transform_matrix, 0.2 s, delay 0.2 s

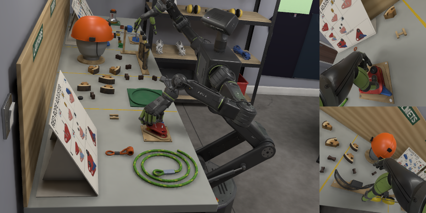R 394 -304 1081, 0 1 -100, 100 -9 0, 96, tips 15 -12 123, 21 106 124, 4 106 125, -13 107 122, -28 104 102. L 391 466 884, 0 -2 -100, -90 -44 1, 18, tips 16 -24 107, 17 -71 108, 7 -43 74, -10 -40 66, -21 -39 59. Base. Camera 570 1849 1659, -13 -89 -44, -99 9 12
right matrix: 0.092 0.996 0.004 0.394 0.996 -0.092 0.007 -0.304 0.007 0.003 -1.000 1.081; gripper: 0.096; thumb: 0.015 -0.012 0.123; index: 0.021 0.106 0.124; middle: 0.004 0.106 0.125; ring: -0.013 0.107 0.122; little: -0.028 0.104 0.102
left matrix: 0.436 -0.900 -0.002 0.391 -0.900 -0.436 -0.015 0.466 0.013 0.008 -1.000 0.884; gripper: 0.018; thumb: 0.016 -0.024 0.107; index: 0.017 -0.071 0.108; middle: 0.007 -0.043 0.074; ring: -0.010 -0.040 0.066; little: -0.021 -0.039 0.059
base: 0.000 0.000 0.000

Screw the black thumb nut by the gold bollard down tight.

right matrix: 0.092 0.996 0.003 0.395 0.996 -0.092 0.007 -0.304 0.007 0.003 -1.000 1.081
left matrix: 0.962 -0.274 -0.006 0.392 -0.274 -0.962 -0.015 0.464 -0.002 0.016 -1.000 0.885; thumb: 0.017 -0.024 0.108; index: 0.017 -0.070 0.107
